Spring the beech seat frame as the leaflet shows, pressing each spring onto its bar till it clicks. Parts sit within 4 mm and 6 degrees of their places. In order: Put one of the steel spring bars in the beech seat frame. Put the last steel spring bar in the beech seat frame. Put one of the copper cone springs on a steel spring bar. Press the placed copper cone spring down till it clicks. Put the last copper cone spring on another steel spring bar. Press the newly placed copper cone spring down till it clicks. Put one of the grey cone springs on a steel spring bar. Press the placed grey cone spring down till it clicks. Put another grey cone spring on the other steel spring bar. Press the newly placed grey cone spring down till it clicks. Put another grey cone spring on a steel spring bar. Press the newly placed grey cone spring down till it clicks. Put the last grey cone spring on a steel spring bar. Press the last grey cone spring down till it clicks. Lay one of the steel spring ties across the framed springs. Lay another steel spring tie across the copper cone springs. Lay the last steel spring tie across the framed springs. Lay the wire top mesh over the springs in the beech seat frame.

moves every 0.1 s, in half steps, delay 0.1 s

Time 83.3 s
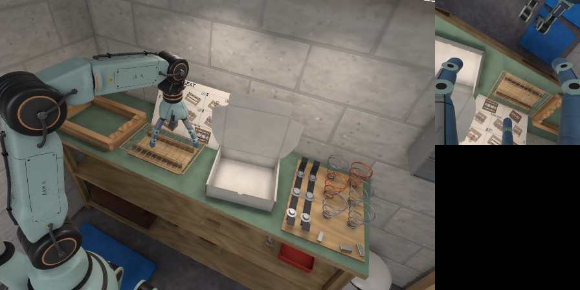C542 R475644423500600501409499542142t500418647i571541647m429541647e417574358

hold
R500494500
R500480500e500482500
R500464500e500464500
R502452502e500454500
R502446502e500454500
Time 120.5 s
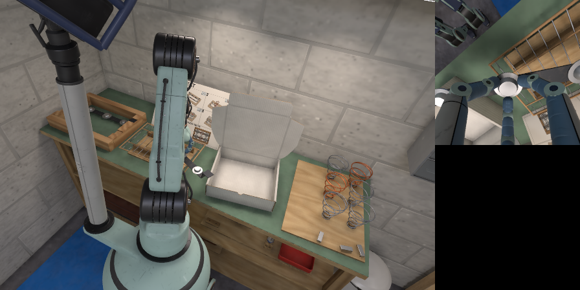C542 R472699460500600500500500600034t500478647i523513647m477514647e480568408

R409500561502482500500
R410500559502482500500
R412500557500480502500
R412500557500480502500
R412500557502480500500
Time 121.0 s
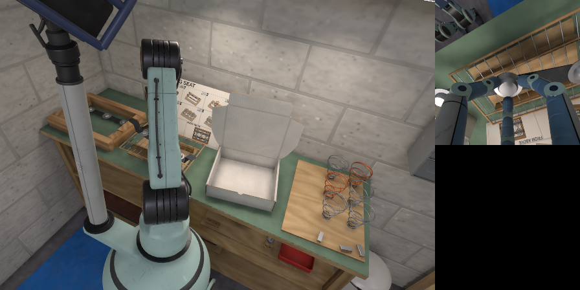C542 R448699476500600499482501598034t500478647i523513647m477514647e468576418

R410500557502480500500
R417498554502482502500
R424498549502484502500
R442498535502488500500
R462500524500492500500
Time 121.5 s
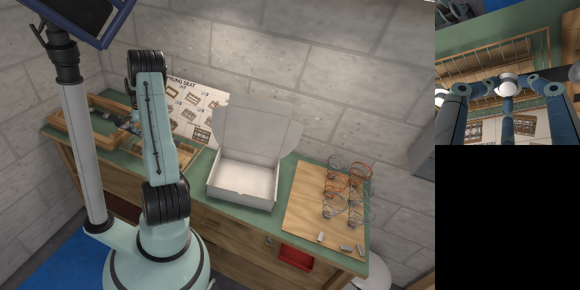C542 R424700490500600500465500594034t500478647i523513647m477514647e456587427

R484498512
R495498503
hold
hold
B500501500
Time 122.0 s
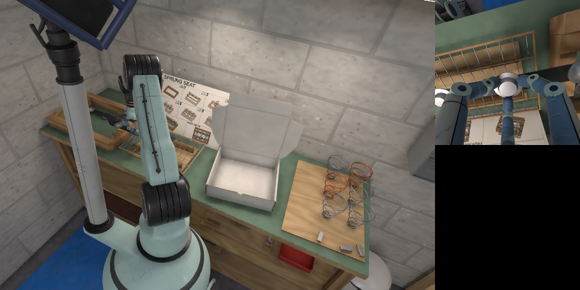C542 R419700493500600499462501592034t500478647i523513647m477514647e453591429

B500505500
B500509500
B500514500
B500518501
B500522501
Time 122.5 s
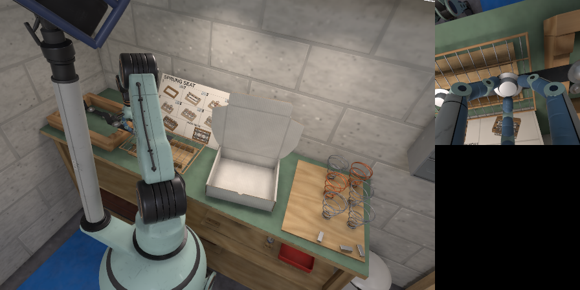C542 R415700495500600500462500592034t500478647i523513647m477514647e450590430

B500526501
B500530500
B500532500
B500534501
B501536501
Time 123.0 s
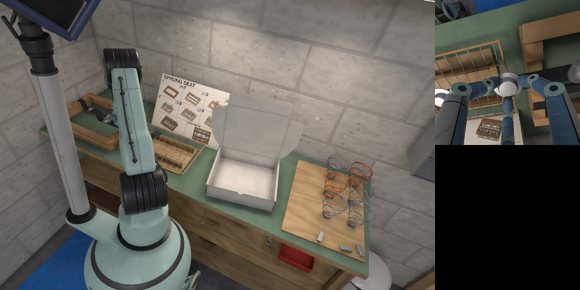C542 R401700501500600500461500592034t500478647i523513647m477514647e436590436

B501536501
B500537501
B500537501
B500536501
B500535501
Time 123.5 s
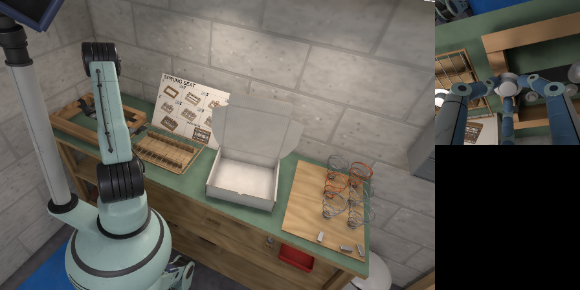C542 R380700510500600500461500592034t500478647i523513647m477514647e414590446

B500533501
B500531501
B500528500
B500524500
B500519500
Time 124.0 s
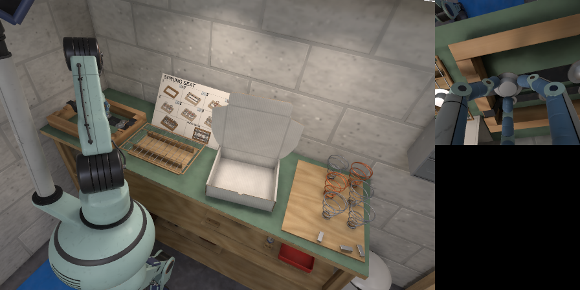C542 R366700517500600500461500592034t500478647i523513647m477514647e401590452

B500515501
B500511501
B500506500
hold
hold
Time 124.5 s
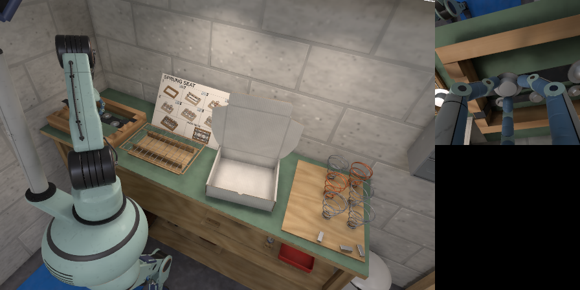C542 R360700519500600499461501592034t500478647i523513647m477514647e395590455

hold
hold
hold
R489502506
R475508514
